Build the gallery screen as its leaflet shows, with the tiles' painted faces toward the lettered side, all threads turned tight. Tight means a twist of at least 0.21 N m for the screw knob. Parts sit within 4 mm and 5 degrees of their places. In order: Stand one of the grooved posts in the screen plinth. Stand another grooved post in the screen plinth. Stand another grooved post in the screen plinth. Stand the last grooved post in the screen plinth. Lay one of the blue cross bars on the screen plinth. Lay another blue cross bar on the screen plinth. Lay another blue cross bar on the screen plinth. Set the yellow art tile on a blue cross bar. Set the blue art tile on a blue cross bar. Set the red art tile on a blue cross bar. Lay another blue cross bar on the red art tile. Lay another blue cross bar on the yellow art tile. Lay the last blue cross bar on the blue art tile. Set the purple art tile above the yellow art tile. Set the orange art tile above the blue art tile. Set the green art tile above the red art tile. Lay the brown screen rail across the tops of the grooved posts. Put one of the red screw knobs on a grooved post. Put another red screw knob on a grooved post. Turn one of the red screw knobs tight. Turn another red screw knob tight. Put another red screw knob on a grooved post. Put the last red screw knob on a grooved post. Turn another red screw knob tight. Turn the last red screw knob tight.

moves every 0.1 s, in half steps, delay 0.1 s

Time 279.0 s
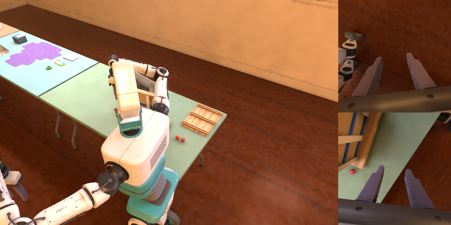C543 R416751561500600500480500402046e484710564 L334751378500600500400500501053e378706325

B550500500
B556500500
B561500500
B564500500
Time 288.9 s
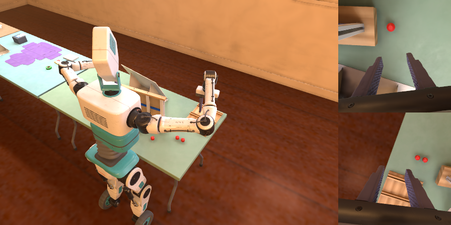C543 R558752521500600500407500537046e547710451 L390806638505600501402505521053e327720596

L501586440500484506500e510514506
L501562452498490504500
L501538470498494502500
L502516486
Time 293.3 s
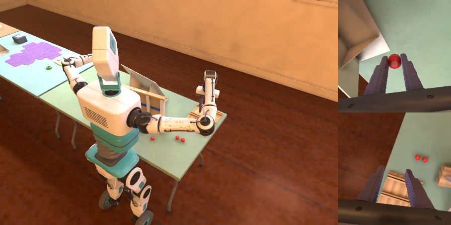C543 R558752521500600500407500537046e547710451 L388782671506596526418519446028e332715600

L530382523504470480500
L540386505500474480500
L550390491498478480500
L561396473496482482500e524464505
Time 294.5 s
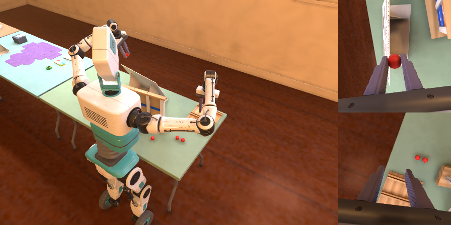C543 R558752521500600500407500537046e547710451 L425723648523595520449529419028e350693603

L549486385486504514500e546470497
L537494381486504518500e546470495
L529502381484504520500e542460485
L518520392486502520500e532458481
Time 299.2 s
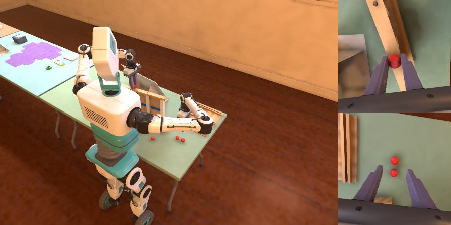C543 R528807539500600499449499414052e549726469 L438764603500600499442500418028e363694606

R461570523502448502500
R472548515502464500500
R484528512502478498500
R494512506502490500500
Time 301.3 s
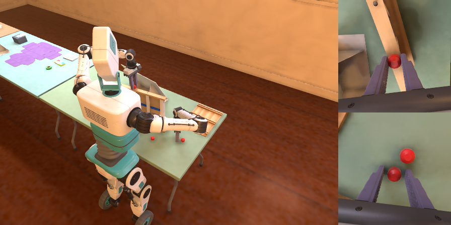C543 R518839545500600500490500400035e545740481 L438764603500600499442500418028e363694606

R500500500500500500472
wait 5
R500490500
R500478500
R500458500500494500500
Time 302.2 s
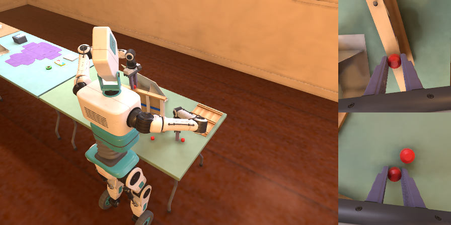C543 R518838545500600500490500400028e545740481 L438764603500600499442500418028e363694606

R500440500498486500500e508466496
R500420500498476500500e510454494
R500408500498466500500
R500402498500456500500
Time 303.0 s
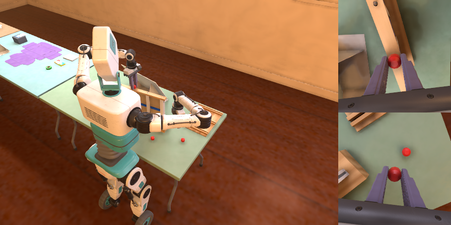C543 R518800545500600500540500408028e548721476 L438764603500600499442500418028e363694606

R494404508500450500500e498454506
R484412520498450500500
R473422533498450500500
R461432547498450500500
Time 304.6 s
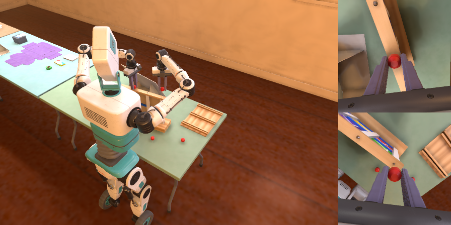C543 R491750578500600499600500508028e528699515 L438764603500600499442500418028e363693606

hold
R500504498
R500522498
R498542500
R498550500
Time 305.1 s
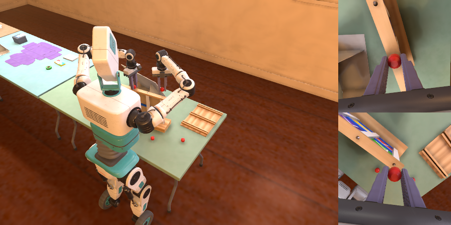C543 R490752578500600500600500508028e528700515 L438764603500600499442500418028e363693606

R498548498
R498530498
hold
R500500500
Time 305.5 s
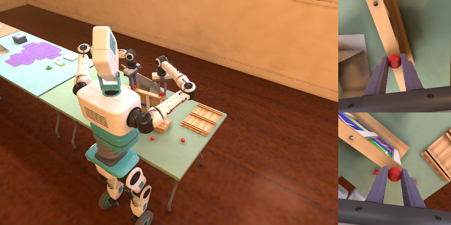C543 R490762578500600500600500508028e529705515 L438764603500600499442500418028e363693606

hold
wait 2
R502502502
R502510502
R500514500
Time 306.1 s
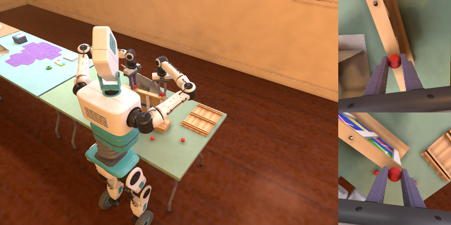C543 R490762578500600500600500507028e530706515 L438764603500600499442500418028e363693606

hold
R500502500
hold
hold
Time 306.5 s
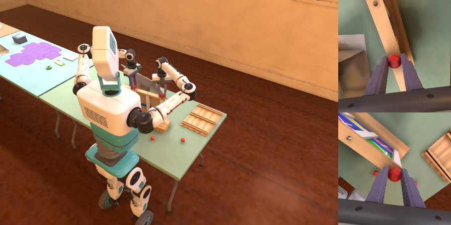C543 R490764578500600499600500508028e530706515 L438764603500600499442500418028e363693606

hold
Le500490496
Le502476490
Le502472488
R500500500502530500500 L500500500500530500500
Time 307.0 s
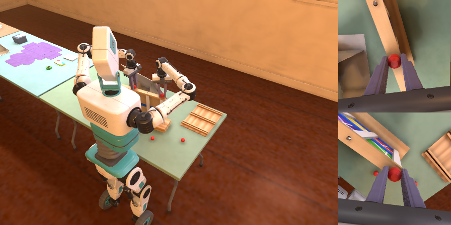C543 R490764578500600499600500508028e530706515 L438764603500600499442500418028e363690605

R500502500502578500500e500490498 L500502500500578500500
R502502500500606500500 L500502500500608500500
R502502500500612500500 L500502500500614500500
R502502500500614500500e498486498 L500502500500614500500
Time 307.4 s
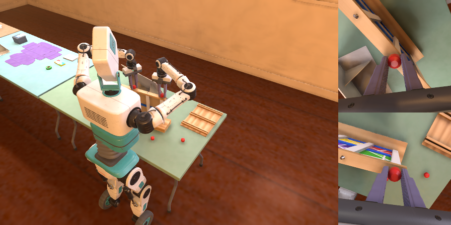C543 R490764578500600500591500460028e530705514 L438764603500600500410500456028e363691605

R500502500500616500500 L500502500500616500500
R500502500500616500500 L500502500500616500500e500512504
R500502500500616500500 L500502502500616500500
R500502500500616500500e498484496 L500502500500616500500
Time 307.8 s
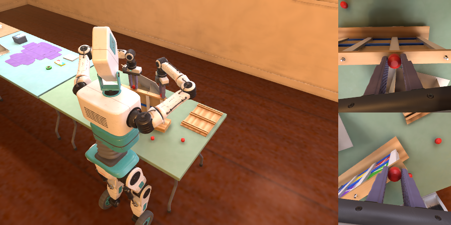C543 R490764578500600500528500404028e530703514 L438764603500600500409500541028e363695606

R502502502500614500500 L500502500500616500500
R502502502500614500500 L500502500500616500500e500512504
R500502500500616500500 L500502500500616500500
R500502500502616500500e498482494 L500502500500616500500
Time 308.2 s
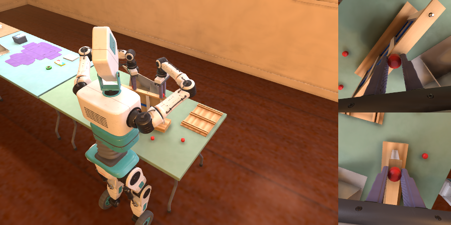C543 R490764578500600500435500424028e529699513 L438764603500600500484500599028e363699608

R500502500502614500500 L500502500500614500500
R502502500500614500500 L500502500500614500500e500500500
R502502500500616500500e494482498 L500502500500616500500
R500502500500616500500 L500502500500616500500
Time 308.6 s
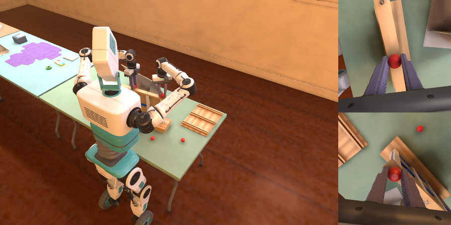C543 R490764578500600500400500501028e528695512 L438764603500600500566500575028e363701608

R500502500500614500500e492480498 L500502502500616500500e500510504
R500502502500614500500 L500502502500616500500
R500502500500616500500 L500502500500616500500
R500502500500616500500e490478498 L500502500500616500500e500510502
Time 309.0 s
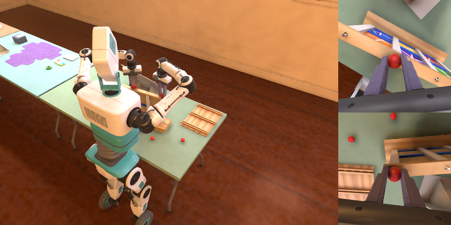C543 R490764578500600500429500570028e527692512 L438764603500600500600500508028e363703609

R500502500500614500500 L500502500500616500500
R500502502500616500500 L500502502500616500500
R500502502500616500500e488476498 L500502502500614500500e498508502
R500502502500588500500 L500502502500588500500
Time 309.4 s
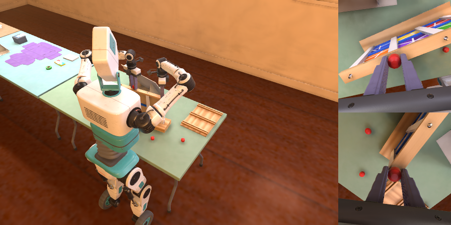C543 R490764578500600500509500600028e525688512 L438764603500600500569500428028e363705609

R500502500502546500500 L500502500500548500500
R500502500502520500500 L500502500500522500500
R500502502500514500500 L500502500500514500500
R500502502500514500500 L500502502500512500500
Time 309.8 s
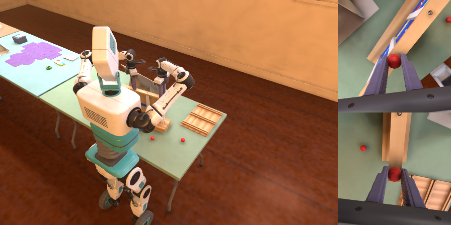C543 R490764578500600500552500585028e523685511 L438764603500600500530500405028e363706609

R500502502500512500500 L500502502500512500500
R500502500502512500500 L500502500500512500500
R500502500502512500500 L500502500500514500500
R500502502500512500500 L500502500500514500500
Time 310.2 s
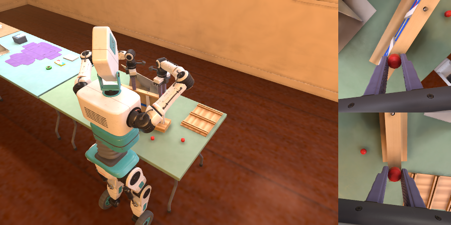C543 R490764578500600500560500580028e523685511 L438764603500600500522500402028e363707610

R500502502500512500500 L500502502500512500500
R500502500500512500500 L500502502500512500500
R500502500500514500500 L500502502500514500500
R500502500500514500500 L500502502500514500500
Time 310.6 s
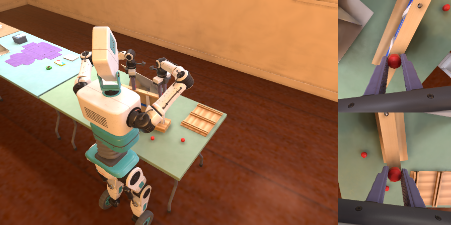C543 R490764578500600500568500574028e523684511 L438764603500600500511500401028e363707610

R500502502500512500500e494492500 L500502500500512500500
R502502502500512500500 L502502498500514500500
R500502500500512500500 L506502496500518502500e524554509
R500502500500512500500e500500500 L502502498500514500500e532614511
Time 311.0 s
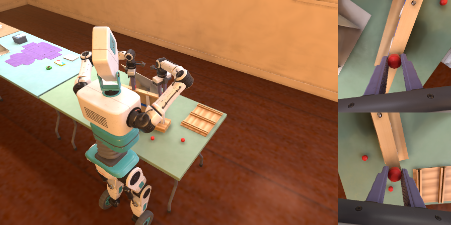C543 R490764578500600500575501566028e522683511 L438764603500600500501500400028e363707610

R500502502500508500500 L496502502e520600504
R500502500e500498500 Le508544500
hold
hold
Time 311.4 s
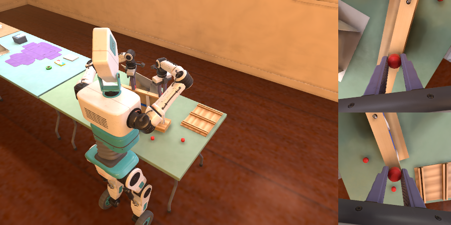C543 R490764578500600500579500561028e522683511 L437764603501600500494500400028e368725611

hold
R500502502500498500510 L500502502500498500510
R502502502500494500500 L502502502498494500500e498488500
R500502500500482500500 L502502502498482500500e492476502
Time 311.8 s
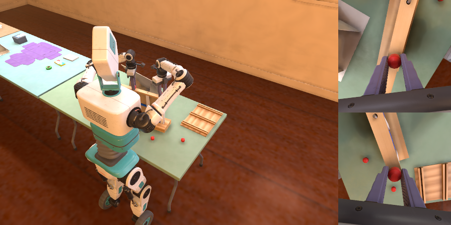C543 R490764578500600500579500561028e522682511 L437764603501600500495500400028e368725611

R500502500500464500500e506512498 L500502502500464500500e490466500
R500502500500432500500e504504502 L500502500500430502500e486454498
R500498500502404500500 L502498500500400500500
R500500498500392500500 L500500500500388500500e494480498
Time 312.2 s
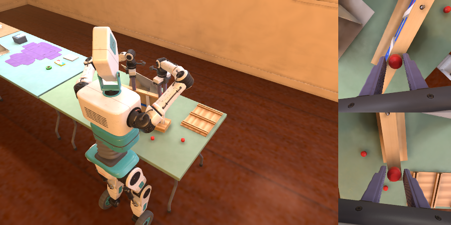C543 R490764578500600500557501582038e522684511 L438764603500600500525500403038e366717611

R502500500500390500500 L500500500500386500500
R502500502500390500500 L500498500500384500500
R500498500500390500500e512518504 L500498500500384500500
R500500500500390500500 L500500500500386500500
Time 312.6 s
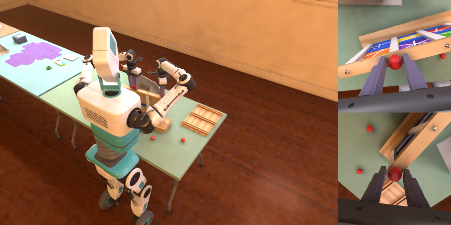C543 R490764578500600500468500595038e526691512 L438764603500600499594500467038e365714611

R500500500500390500500 L502500500500386500500
R500502500500390500500e506516502 L500502500500384502500
R500500500500390500500 L500500500500384502500
R500500500500390498500 L500498500500386500500e500488498
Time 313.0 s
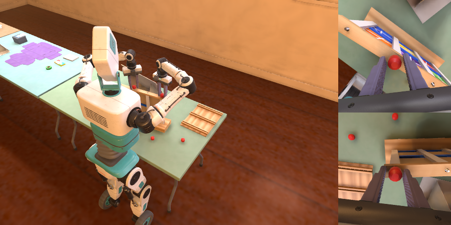C543 R491764578499600500413500549038e528694512 L438764603500600500591500541038e365713611

R500500500500390500500e504514502 L500500500500386500500
R500500500500390500500 L500500500500384500500
R500500502502390500500 L500500500500384500500
R500502500500390500500e502512502 L500500500498386500500
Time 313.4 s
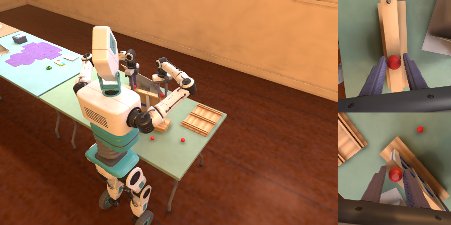C543 R490764578500600500409500458038e529699513 L438764603500600500516500599038e364711610

R500500500500390500500 L500500500498386500500
R500500500500390498500 L500500500500384502500e500486498
R500500500500390498500 L500500500500384502500
R500500500500390500500e502510502 L500500500500386500500
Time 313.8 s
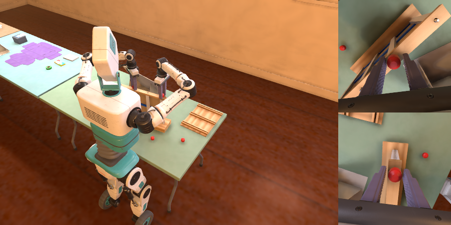C543 R491764578500600500461500408038e529701513 L438764603500600500443500582038e364709610

R500500500500390500500 L500500500500386500500
R500500500500390500500 L500500500500384500500
R500500500500390500500e500510504 L500500500500384500500
R500500500500390500500 L500498500500386500500
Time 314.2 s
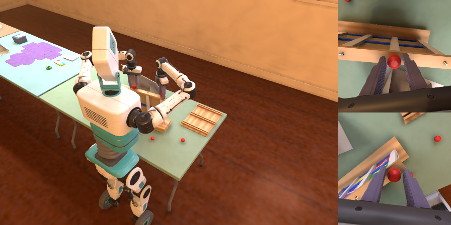C543 R490764578500600500543500410038e530704514 L438764603500600500400500508038e364708610

R500500500500390500500 L500498500500386500500e496488498
R500500500500390500500 L500500500500384500500
R500500500500390500500e502504498 L500500500500392500500
R500500500500390500500 L500500500500434500500
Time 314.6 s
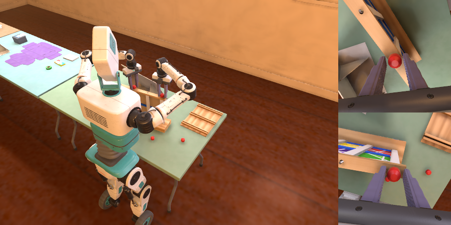C543 R491764578500600500596500471038e530706515 L438764603500600500430500429038e363706609

R500500500500398500500 L500500500500478500500
R500500500500436500500
hold
hold
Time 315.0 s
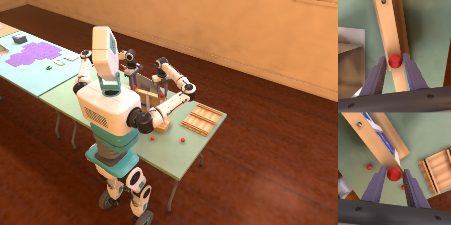C543 R491764578500600500592500539038e530707515 L438764603500600500454500411038e363705609

hold
R500500500500502500462 L500500500500502500463
R500500500500506500500 L500500500500506500500
R500500500500518500500 L500500500500518500500
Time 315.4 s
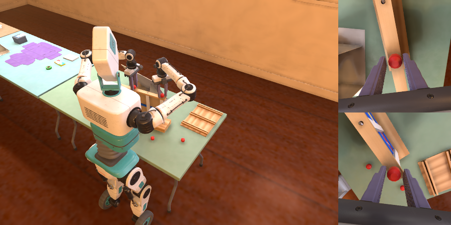C543 R490764578500600500592500539038e530707515 L438764603500600500453500412038e363705609

R500500500500536500500 L500500500500534500500
R500500500500568500500e500490498 L500500500500566500500e498500500
R500500500500596500500 L500500500500596500500
R500500500500608500500e498486498 L500500500500610500500
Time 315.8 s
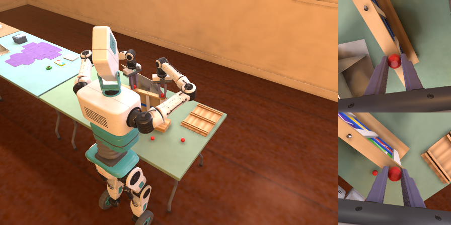C543 R490764578500600500600500501028e530707515 L438764603500600500423500436028e364706609

R500500502500610500500 L500500500500612500500
R500500502502610500500 L500500500500612500500
R500500500502610500500e500490496 L500500500500612500500e500504502
R500500500500610500500 L500500500500612500500
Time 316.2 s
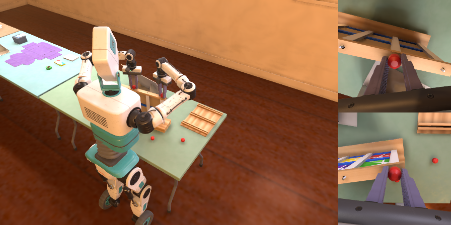C543 R490764578500600500568500426028e530705514 L438764603500600500401500516028e364708610

R500500500500610500500e500490496 L498500500500612500500
R500500500500610500500 L498500500500612500500
R500500500502612500500e498482496 L500500500500612500500
R500500500502612500500 L500500500500612500500
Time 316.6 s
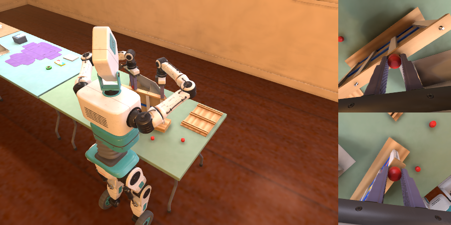C543 R490764578500600499480499402028e529701514 L438764603501600499456501590028e364710610

R502500502502610500500 L500500500500612500500e502502500
R502500502500610500500 L500500500500612500500
R500500500500610500500e496484498 L500500500500610500500
R500500500500610500500 L500500500502610500500
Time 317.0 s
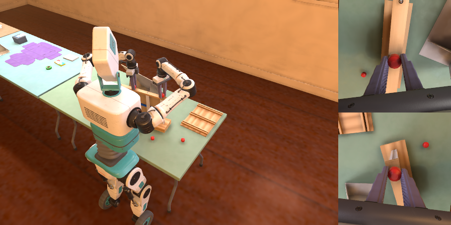C543 R490764578499600500419499441028e529700513 L438764603500600499529501596028e364711610

R500500500500610500500 L500500500502612500500
R500500500500610500500e494480498 L500500500500612500500
R500500500500612500500 L500500502500612500500
R500500500500612498500 L500500500500612498500e498502500
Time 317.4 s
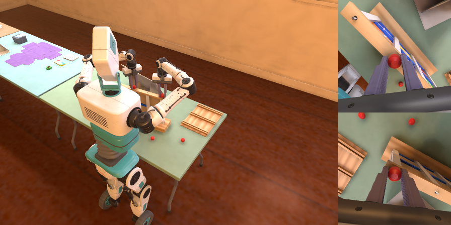C543 R490764578499600500402500521028e528696513 L438764603500600499591500542028e365713611

R500500500500610500500 L500500500500612498500
R500500500500610500500e492480498 L500500500500612498500
R500500500500610500500 L500500500500612500500
R500500500500610500500 L500500500500612498500
